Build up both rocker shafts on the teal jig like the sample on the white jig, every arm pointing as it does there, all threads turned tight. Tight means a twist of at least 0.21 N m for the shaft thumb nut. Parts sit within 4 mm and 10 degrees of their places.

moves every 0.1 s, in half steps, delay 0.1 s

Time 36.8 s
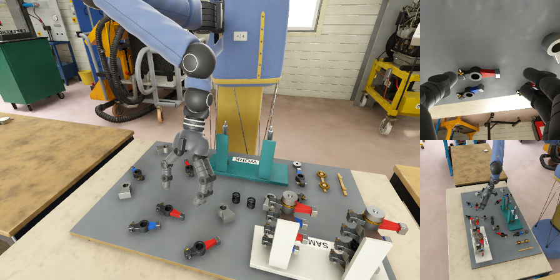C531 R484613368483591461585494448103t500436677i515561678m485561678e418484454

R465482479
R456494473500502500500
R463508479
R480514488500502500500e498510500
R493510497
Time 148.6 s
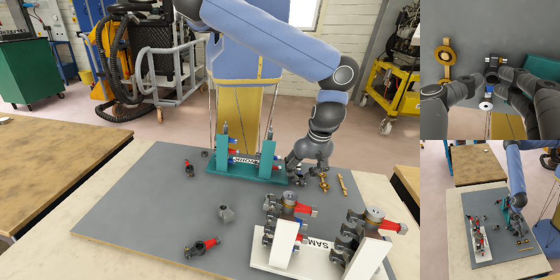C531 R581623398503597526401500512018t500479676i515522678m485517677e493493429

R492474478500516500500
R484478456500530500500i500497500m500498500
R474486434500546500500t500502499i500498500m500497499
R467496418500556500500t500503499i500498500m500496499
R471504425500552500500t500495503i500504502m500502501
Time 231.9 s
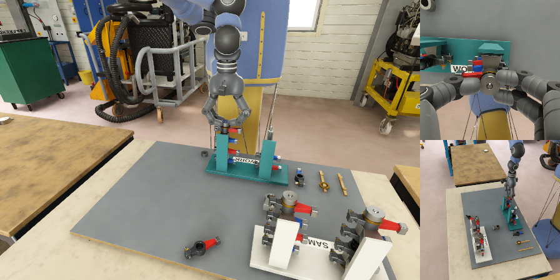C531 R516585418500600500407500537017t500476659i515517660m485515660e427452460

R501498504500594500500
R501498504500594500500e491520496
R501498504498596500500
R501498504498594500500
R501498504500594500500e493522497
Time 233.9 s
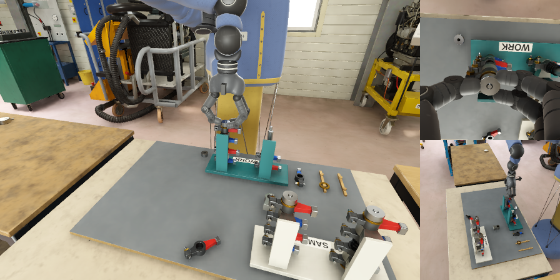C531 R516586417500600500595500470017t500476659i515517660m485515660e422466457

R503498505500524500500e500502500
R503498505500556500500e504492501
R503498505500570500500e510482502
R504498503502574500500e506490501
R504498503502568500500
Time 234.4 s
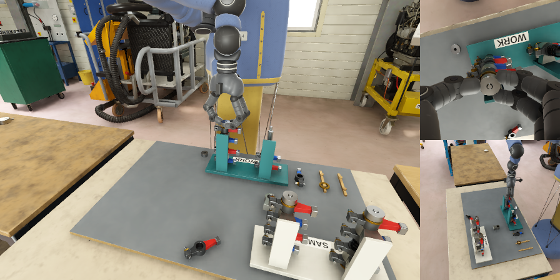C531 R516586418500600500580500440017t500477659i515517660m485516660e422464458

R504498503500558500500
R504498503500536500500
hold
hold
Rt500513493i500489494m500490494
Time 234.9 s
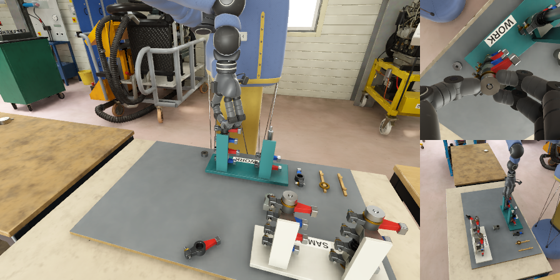C531 R516586418500600500547500412017t500476659i515517660m485515660e421465457

Rt500506497i500495498m500496498
Rt500499500i500501500m500501500
R504496503500496500500t500498500i500502500m500502500
R504498503500490500500t500497500i500503500m500504500
R504498503500484502500t500496500i500504500m500504500e504494499
R504498503500472502500m500504500
R504496503500460500500t500498500i500503500m500504500
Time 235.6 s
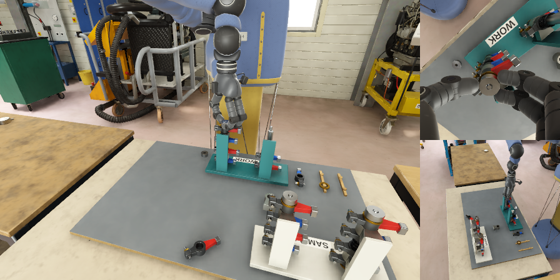C531 R516586418500600500553500415024t500473659i515520661m485519660e422464457

R502496502500472500500t500502500i500503500m500504500
Rt500503500
Rt500503500
Rt500502500i500500499
Ri500495499m500496500
Ri500494500m500495500
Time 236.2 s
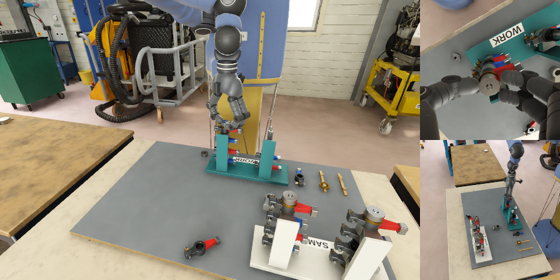C531 R516586418500600500568500427028t500473659i515524661m485524660e422464457

Ri500495500m500495500
R504498503500502500500i500495500m500495500
R504498503500504500500i500499500m500495500
R502498502500508500500m500495500
R502498502500514500500t500504499i500497499m500498499
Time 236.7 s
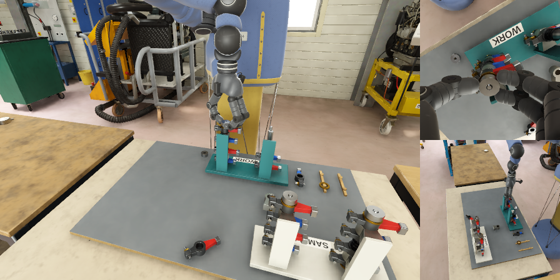C531 R516586418500600500567500426022t500474659i515518660m485518660e422464457

R502498502500526500500t500509496i500493497m500495497e498504500
R502498502500538500500t500512494i500491495m500492495
R502496502500538500500
R502496502500532500500t500512495i500490496m500491496
R502496502500518500500
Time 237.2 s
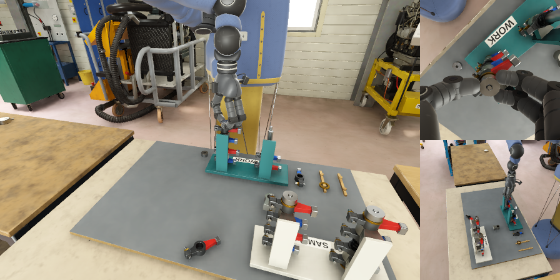C531 R516586418500600500545500411018t500476658i515517660m485516660e422465457

R502496502500506500500m500490496
Rt500512494i500490495m500490495
hold
R502496502500504502500t500513494i500489495
R502496502500520502500m500489495e500500500
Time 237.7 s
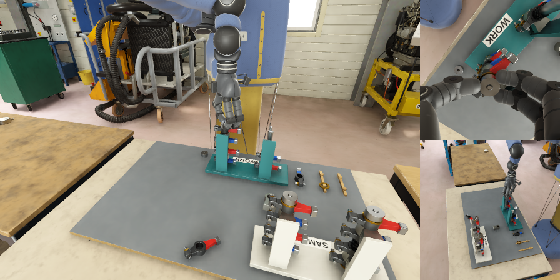C531 R516586418501600500538500407018t500476659i515517660m485516660e421466457

R502496502500536500500t500514493i500488494m500489494
R500496502500540500500m500488494
R500496502500534500500
R502496502500520500500t500515492i500487494
hold
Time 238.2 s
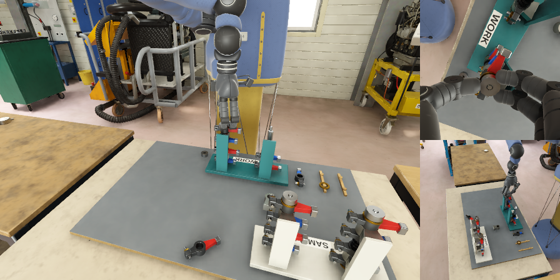C531 R516586418500600500510500401018t500476659i515517660m485516660e421467457

hold
Rt500512494i500490495m500490495
Rt500504498i500497498m500497498
R500496502500498500500t500499500i500501500m500501500
R500496502500496500500t500498500i500502500m500502500
R502496502500492500500t500497500i500503500m500503500
R502498502500482500500t500496500i500503500m500504500e502494500
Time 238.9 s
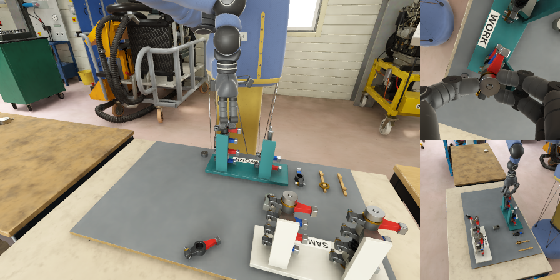C531 R516585418500600500509500400021t500474659i515519661m485518661e421467457

R502498500500452500500
R504496501500424500500t500498500i500502500
R506498503500410500500t500502500i500503500m500503500e506488501
R506498503500404500500t500503500
R504496503500402500500e506484503
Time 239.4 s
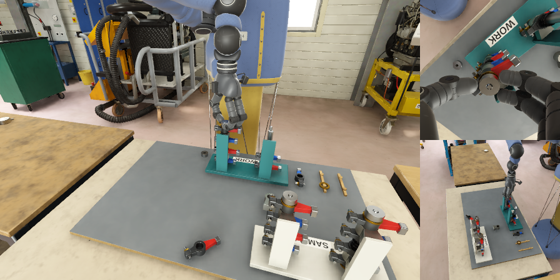C531 R516586418500600501558501418028t500471659i515522661m485522661e422464457

R502496502500404500500t500502500
R504496503498404500500i500500499e507484503
R504498503498404500500t500502499
R504496503500402500500
R504498503500402502500e508484501
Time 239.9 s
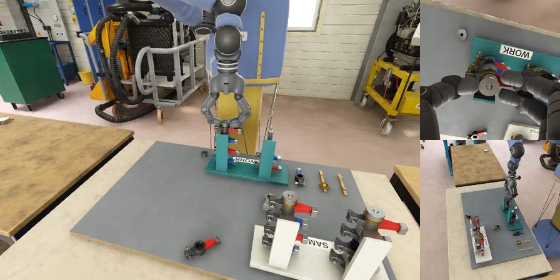C531 R516586418500600500600500498028t500474659i515524660m485524661e424459458

R504498503500404502500
R505496505500404500500t500502499e507482503
R503496505500404500500
R501496504500404500500e507484503
R504496503500402500500t500503499
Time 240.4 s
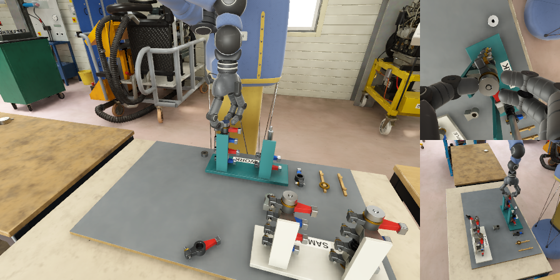C531 R516586418500600500561500579028t500474659i515524660m485524661e427454459

R503496505498404500500e507486505
R503498505498406500500
R501498504500408502500
R501498504500416502500t500503499e494512497
R501498504500428500500
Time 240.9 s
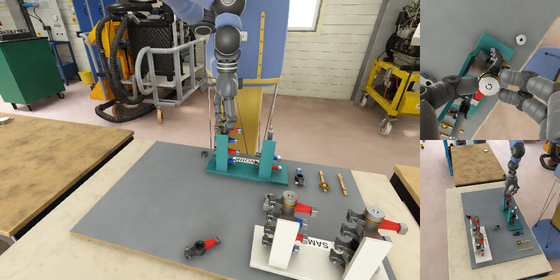C531 R516586418500600500474500597027t500474659i515524660m485524661e429449460

R499498504500456500500t500503499e490514498
R501496504500484500500
hold
R501498504
hold
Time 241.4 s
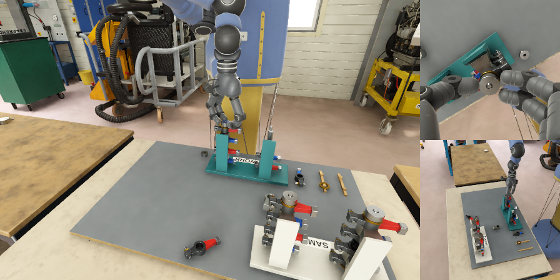C531 R516585418500600500442500581027t500474659i515524660m485524661e428451460

Rt500502499i500498500m500497499
Rt500501499i500495500m500494499
Rt500501500
Rt500501500i500495500m500495500
R501498504500504502500t500501500i500495500m500495500
R501498504500510502500i500495500
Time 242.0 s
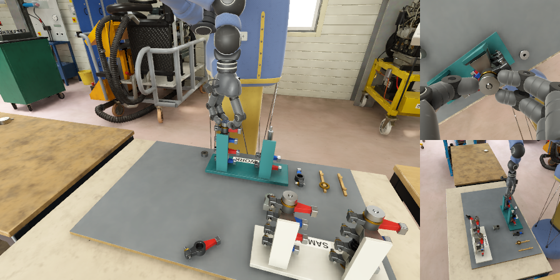C531 R516585418500600500442500581022t500474659i515519660m485518660e427451460

R502498502500516500500i500501500m500495500
R502498502500542500500t500504498i500499499m500499499
R504498503500574500500t500510496i500495497m500495497e491518496
R504500503500590500500t500515493i500489495m500491495
R502498502500592500500t500517492i500488494m500490494e489522496
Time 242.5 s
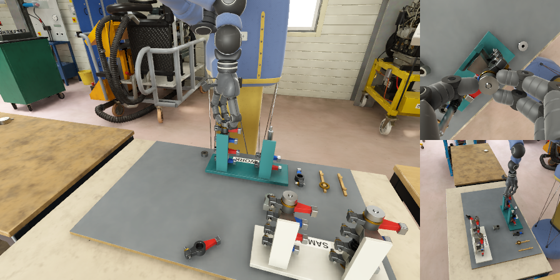C531 R516585419500600500472500596020t500474659i515517660m485515660e427453459

R502498502500594500500
R502498502500596500500t500516492i500487494m500490495e491522496
R501496504500594500500
R501498504500594500500
R501498504500594500500e491520496
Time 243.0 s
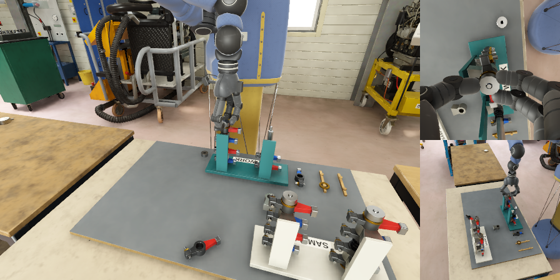C531 R516586418500600500557500582017t500476659i515517660m485513659e425458458

R501498504500592502500
R501498504498582502500
R501498504498572500500e494516499
R501498506500546500500
hold
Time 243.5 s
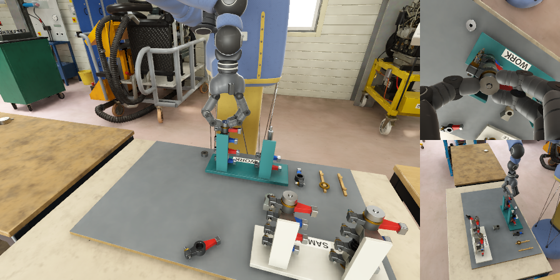C531 R516586417500600500599500515017t500476659i515517660m485514659e423462458

hold
R503498507500532500500
R501498504500564500500
R501498504500576502500e494516497
R501498504500574502500
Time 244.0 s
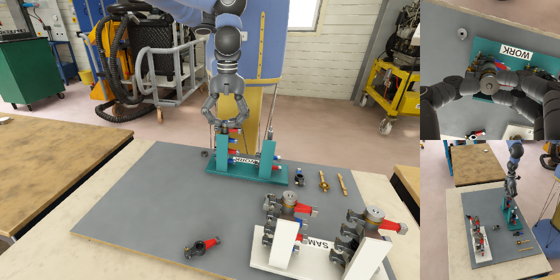C531 R516586417500600501599500483017t500476659i515517660m485514659e422464457

R503498505500566502500
R503498505500556500500e494512499
R503498505500532500500
hold
hold
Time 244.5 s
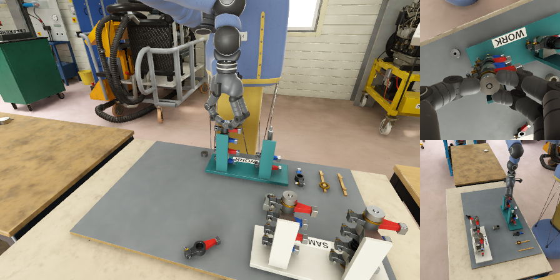C531 R516586417500600501576500435017t500476659i515517660m485514659e421467457

R503498505500532502500e508482501
R503498505500564502500e507476503
R503498505500574500500
R503498505500574500500e494512499
R503498505500568500500
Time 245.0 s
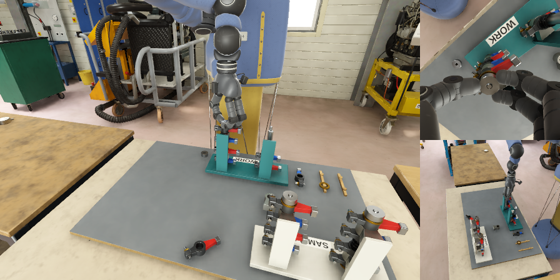C531 R516586417500600500546500411017t500476659i515517660m485514659e422464458

R504498503500554502500
R504498503500530502500
R504498503500510500500
R504498503500502500500
hold
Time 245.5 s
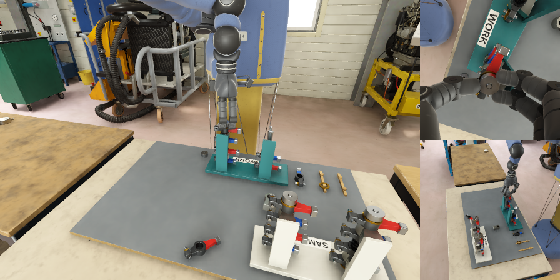C531 R515586418501600500508500400017t500476659i515517660m485514659e421466457

Rt500512494i500489495m500493497
R504496503t500504498i500496498m500497499
Rt500499500i500501500m500501500
R504498503500498500500t500498500i500502500m500502500
R504498503500496500500t500497500i500503500m500503500
R504498503500492500500t500496500i500504500m500504500
R504498503500482502500t500496500
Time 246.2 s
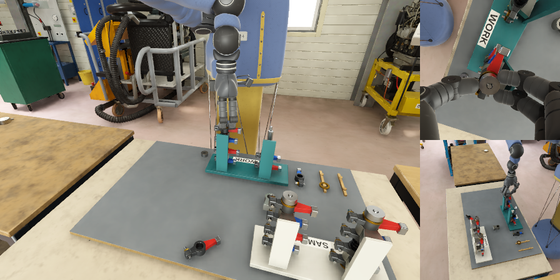C531 R515586418501600500510500400023t500473659i515520660m485517660e421466457

R504496503500452502500t500499500m500503499e508490500
R504496501500422500500t500502500
R504496503500410500500i500502500m500504500e508486501
R502496502500406500500t500503500
R504498503500404500500m500503501e508484501
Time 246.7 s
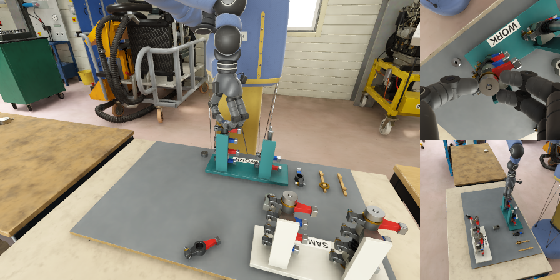C531 R516585418500600500565500424027t500473659i515523660m485521659e423463458

R504498503500402500500
R504496501500404502500t500501500
R504498503500404502500t500502499e508484501
R504498503500402500500
R503496505500402500500e505482505
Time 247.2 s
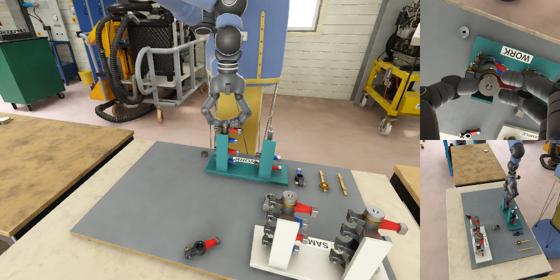C531 R516586418500600500600500507028t500473659i515524660m485523660e425458458

R504496503500404500500
R504496503500402500500e507482503
R504498503500402500500
R503496505498402500500e507484505
R501496504500404502500t500503500
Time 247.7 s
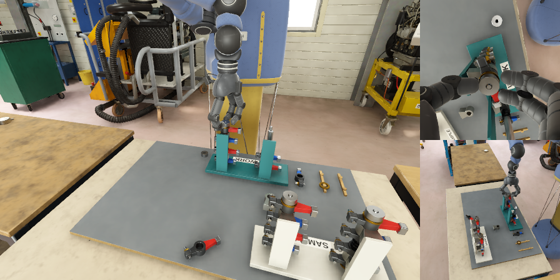C531 R516586418500600500554500584027t500474659i515524660m485523660e427453459

R501496504500402502500
R503498505500404500500t500503499e507484503
R501498504500406500500
R501496504498414500500e488516500
R501498504498430500500
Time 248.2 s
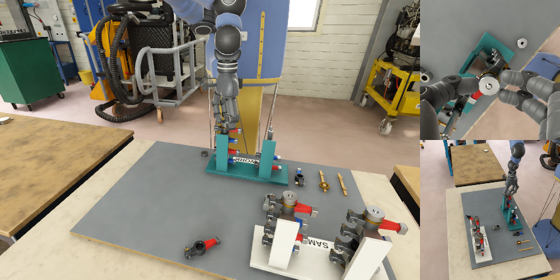C531 R516585418500600500466500594027t500474659i515524660m485523660e430447461

R499500504500458500500
R501498504500484500500
hold
Rt500503499
hold
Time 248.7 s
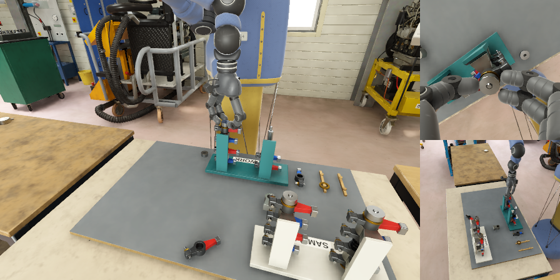C531 R516585418501600500442501581027t500474659i515524660m485523660e429449461

Rt500502499i500496500m500497500
Rt500501500i500495500m500495500
R501498504500502502500i500495500
R501498504500504502500t500501500i500494500m500495500
R502498502500506500500t500501500i500495500m500495500
R502498502500510500500i500499499m500495500
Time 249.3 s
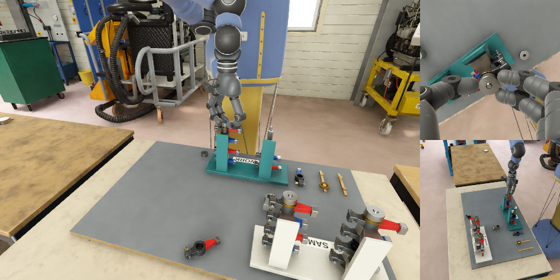C531 R516585418500600500442500582023t500474659i515519661m485518660e429449461

R502498502500516500500i500500499m500495500
R504498503500544500500t500505498i500497498m500499499
R504498503500576500500t500510496i500492497m500495497
R502500502500590500500t500514493i500489495m500492495
R502500502500594500500t500515493i500489495m500491495e491522494
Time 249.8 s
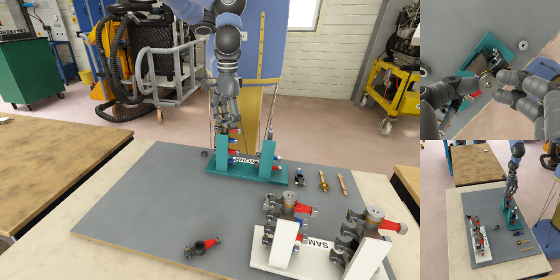C531 R516585419500600500474500597019t500474659i515517660m485515660e427452460

R502498502500594500500t500515492i500488495m500491495
R502498502500594500500t500515492m500491495
R502498502500594500500i500488494e491522496
R502498502500594500500
R501498504500594500500e491520496
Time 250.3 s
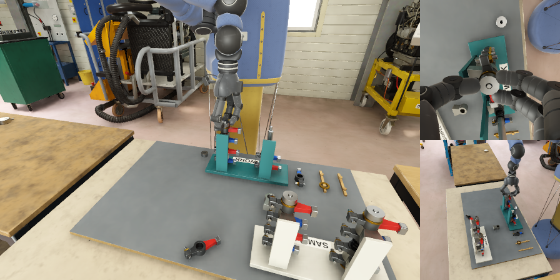C531 R516586418500600500559500581017t500476658i515517660m485514659e426457458

R501498504500592500500
R501498504500584502500
R501498504498570502500e492516499
R501498504498540500500
R503496505500514500500
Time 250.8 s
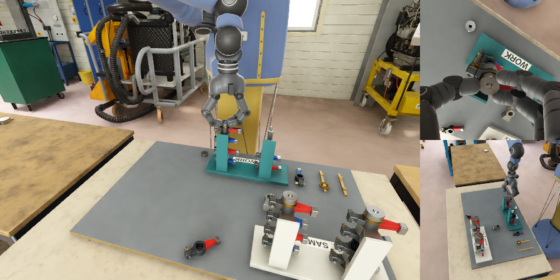C531 R516586417500600500599500510017t500476658i515517660m485514659e423462458

hold
hold
R503496505498532502500
R501498504498564502500e492514499
R501498504500574500500
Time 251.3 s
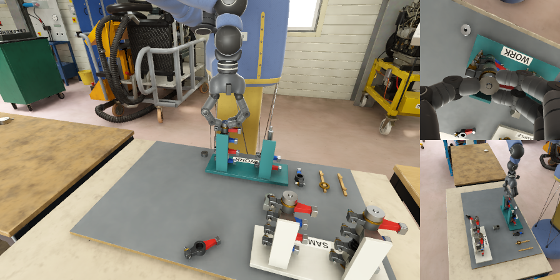C531 R516586417500600500600500497017t500476658i515517660m485514659e423462457

R501498504500574500500e492516499
R501496504500566500500
R503496505500554502500
R503498505500532502500
hold
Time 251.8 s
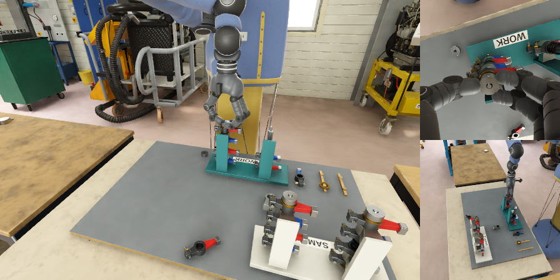C531 R516586417500600501579500438017t500476658i515517660m485514659e422466457

hold
R503496505500532500500e498504500
R503496505500564500500e500502500
R503496505500574500500e507482503
R503496505500574502500e504484503
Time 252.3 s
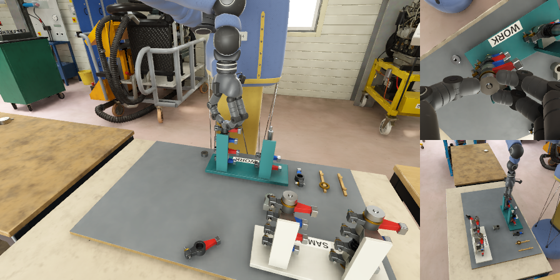C531 R516586417500600501558500419017t500476658i515517660m485514659e421466457

R503496505500566502500
R504496503500554500500e496510499
R504496503500532500500
hold
hold
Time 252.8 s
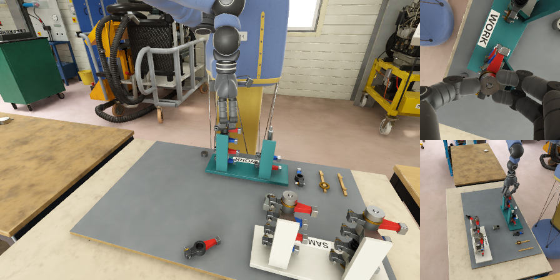C531 R515586418501600500508500400017t500476658i515517660m485514659e421465458

Rt500511495i500490496m500493496
Rt500504499i500496499m500497499
R504496503500498500500t500499500i500501500m500501500
R504496503500496500500t500498500i500502500m500502500
R504498503500490502500t500497499i500503499m500503499
R504498503500482502500t500496500i500504500m500504500
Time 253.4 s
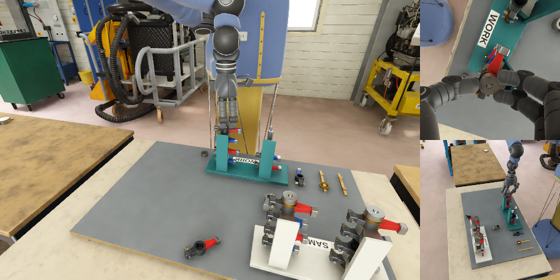C531 R515585418501600500509500400021t500474659i515519660m485516660e421465458

R504496503500452500500t500497500m500503500
R504496503500422500500t500499500m500503500e506488501
R504498503500408500500t500502500i500502500m500504500
R504498501500406500500t500503500m500504500e512484500
R504498501500404502500t500503500
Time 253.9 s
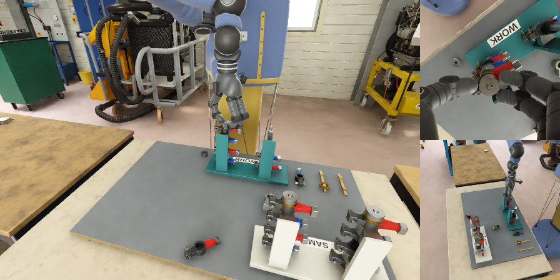C531 R516586418500600501565500424028t500472658i515523660m485521659e423462458

R504496503500402502500i500501500
R504496503500404500500t500502500e506486503
R504496503500404500500
R503496505500404500500e507484503
R504498503500404500500
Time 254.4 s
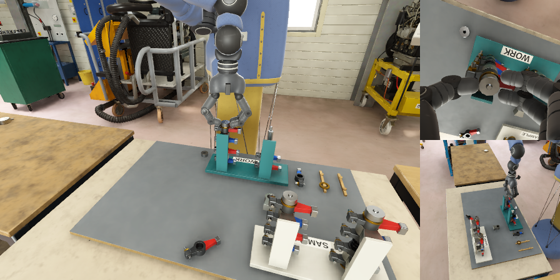C531 R516586418499600500600500507027t500474659i515524660m485523660e426457458

R504498503500402500500t500502499e507484503
R503498505500402500500
R503496505500404500500t500503499e507482503
R501496504500404500500
R504496503498404500500e507484503
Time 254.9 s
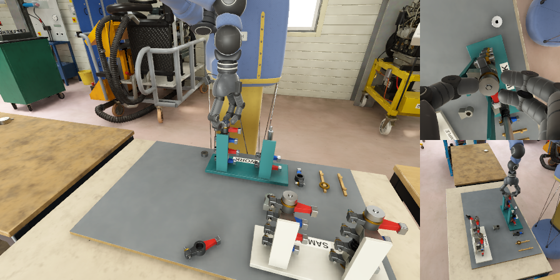C531 R516585418500600500553500585027t500474659i515524660m485523660e428451460

R502498502498404502500
R504496503498404502500e509484504
R501498504500406500500
R501498504500414500500t500503498e486520497
R499498504500428500500e467552492
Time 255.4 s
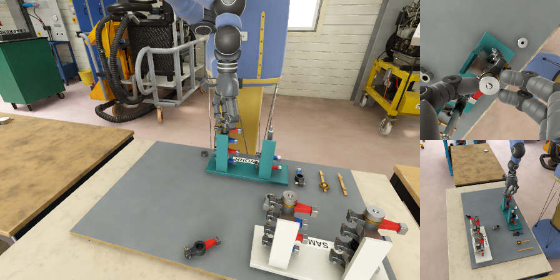C531 R516585418500600500466500594027t500474659i515524660m485523660e431446461

R499498504500458500500e473548491
R499498504500486502500
hold
hold
Rt500502500i500496500m500497501
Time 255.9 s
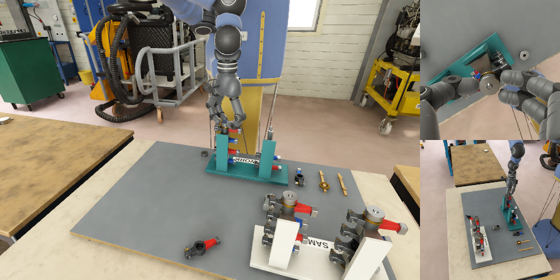C531 R516585418500600500442500581027t500474658i515524660m485523660e427453459

Rt500501500i500495500m500496501
R499498504500504500500t500501500i500495500m500495500
R502498502500506500500t500501500i500495500m500495500
R502498502500510500500t500501500i500495500m500495500
R501498504500518500500i500499500m500495500
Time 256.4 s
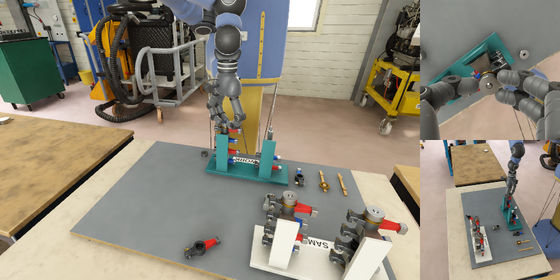C531 R516585418500600500444500583022t500474659i515519660m485518660e427453459

R502498502500548500500m500495500
R502498502500578500500t500505498i500497499m500498499
R502498500498590500500t500511495i500492496m500495496e491522496
R502500500500594500500t500516492i500488494m500490494
R504498503500594500500t500517491i500488493m500489493e495520495
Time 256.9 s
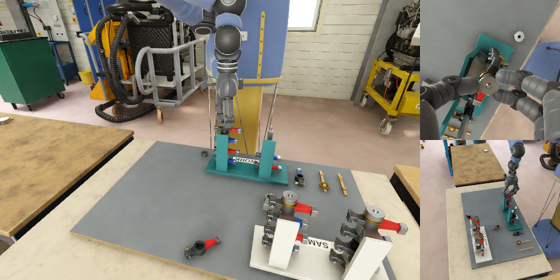C531 R516585418500600500502500600019t500475659i515517660m485515660e425456459

R504498503500594500500t500517492i500487494m500488494
R504498503500594500500e493520497
R502498502500594500500
R502498502498592500500
R502498502498592502500e493518497
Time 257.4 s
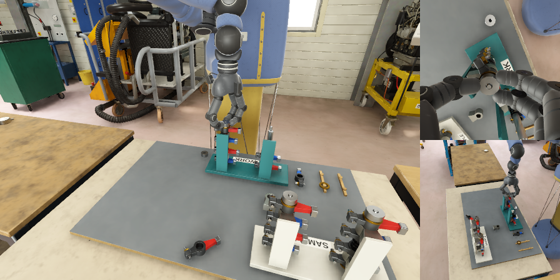C531 R516586418500600501580500561018t500476659i515517660m485515660e424461458

R502498502500580500500
R504498503500566500500
R501498504500538500500
hold
R503498505
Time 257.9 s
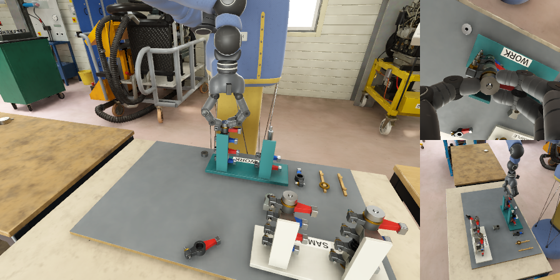C531 R516586418500600501600499507018t500476659i515517660m485515660e422465457

hold
R503498505500504502500
R503498505500532502500e503504496
R504498503498560502500
R502498502498572502500e494510499
